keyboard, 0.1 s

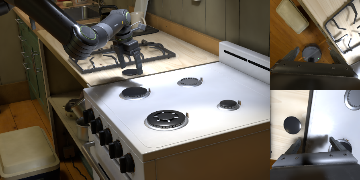R -52 547 1690, 14 98 11, 60 1 -80, 102. L -438 427 2004, 0 100 0, 92 0 -39, 110. Camera 606, -2 35 94, 100 7 0

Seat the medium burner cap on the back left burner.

R> a1 r1 w22 i1 q1 l1
